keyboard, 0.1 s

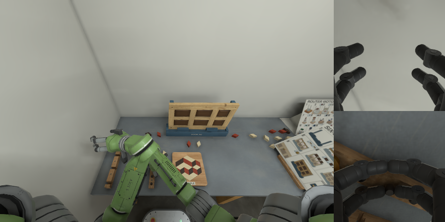R -77 808 268, 0 100 1, 50 1 -87, 0, tips 18 -8 130, 18 5 130, -18 13 130, -18 -13 130. L -285 461 284, -83 40 39, -55 -45 -70, 66, tips 19 41 146, 18 -41 147, -18 -41 146, -18 41 146. Base. Head 0 45. Camera 831, 0 71 71, 100 0 0

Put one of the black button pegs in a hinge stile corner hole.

R> r6 L> x1
